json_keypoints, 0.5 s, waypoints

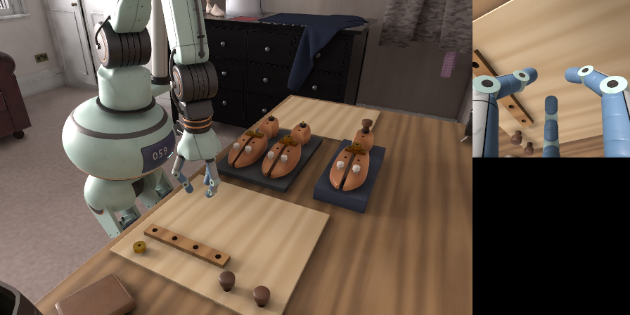R 308 -140 82, 0 1 -100, 79 61 1, 39, tips 0 -28 147, 24 14 146, -24 14 146. Base. Camera 701 -684 538, -42 76 -49, 88 48 0
{"arm": {"points": [307.1, -140.9, 201.8, 284.1, -158.4, 81.6, 331.0, -121.9, 82.0], "thumb": [0.0, -27.7, 146.6], "index": [24.0, 13.8, 146.3], "middle": [-24.1, 13.9, 146.5]}, "base": [0.0, 0.0, 0.000]}

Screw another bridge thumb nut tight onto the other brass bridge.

{"arm": {"points": [272.3, -283.7, 183.7, 263.0, -312.0, 63.8, 280.5, -255.0, 63.7], "thumb": [0.0, -27.6, 146.9], "index": [24.0, 13.6, 146.3], "middle": [-24.4, 14.2, 146.6]}, "base": [0.0, 0.1, 0.000]}
